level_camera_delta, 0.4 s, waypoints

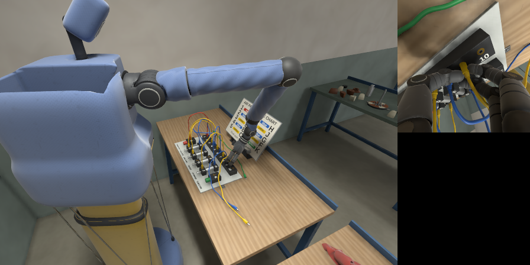R 175 936 997, -52 84 -16, -23 -32 -92, 0, tips 0 -11 157, 15 16 161, -15 0 157. Base. Camera 1847, -1 57 82, 100 2 0

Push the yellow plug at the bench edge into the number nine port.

R500503499500500500530t500482503i500509499m500526504 B500500500
